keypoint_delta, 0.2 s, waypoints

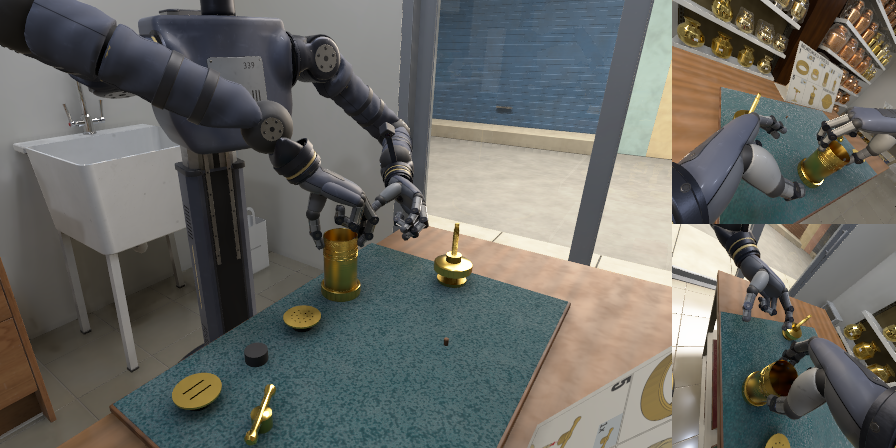R 3 301 654, 2 100 0, 97 -2 25, 50, tips 17 15 124, 24 80 125, 6 80 125, -10 43 56, -22 41 51. L 88 313 747, -61 41 -68, -75 0 67, 82, tips 15 2 124, 24 -95 125, 6 -95 125, -10 -40 66, -21 -39 59. Camera 1214, 0 39 92, 100 1 0

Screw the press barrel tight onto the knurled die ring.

R500505499511499515486501487t500522496i500490499m501488498r500500500l500500500 L501501499496499503503499497t500501500i500500500m500500500r500500499l500500500
